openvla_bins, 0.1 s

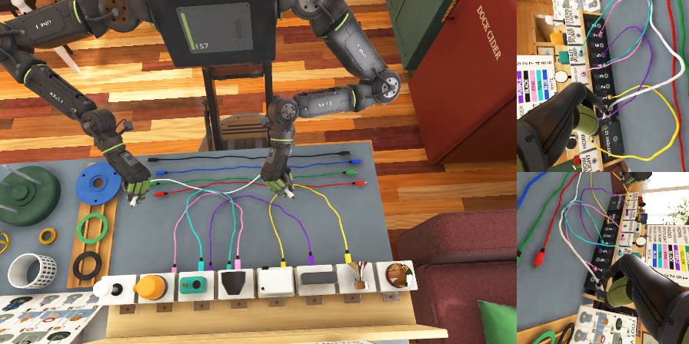R -343 73 899, -19 90 39, 95 27 -16, 2, tips 13 35 124, 16 58 125, 7 45 63, -10 43 56, -22 42 51. L 79 53 901, 51 76 41, 74 -63 23, 3, tips 14 -33 125, 16 -57 126, 6 -45 64, -10 -43 57, -22 -41 52. Base. Camera 988, -4 -37 -93

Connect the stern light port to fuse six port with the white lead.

127 133 119 128 125 121 0 128 128 128 128 128 128 128 128 128 128 128 128 128 128 128 112 135 122 129 130 137 0 129 126 127 128 129 128 128 128 128 128 128 128 128 128 128 128 128 128
